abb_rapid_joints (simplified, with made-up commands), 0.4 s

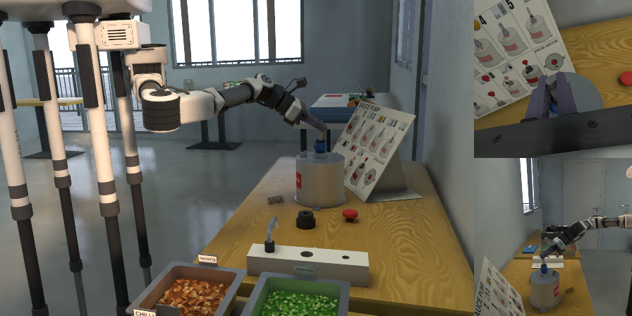R joints 80 81 -92 131 -145 63 70, 773 -91 239, 82 -2 -57, -11 -99 -12, 11. Torso joints 672. Base. Camera 517 -1325 467, -1 97 -25, 100 -1 -5
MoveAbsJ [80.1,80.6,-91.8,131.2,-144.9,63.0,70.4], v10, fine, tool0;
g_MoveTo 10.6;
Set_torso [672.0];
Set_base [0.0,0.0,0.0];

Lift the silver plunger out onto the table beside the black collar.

MoveAbsJ [80.0,82.7,-89.5,131.3,-142.8,64.8,69.6], v60, fine, tool0;
g_MoveTo 0.4;
Set_base [-0.1,-0.3,-0.1];
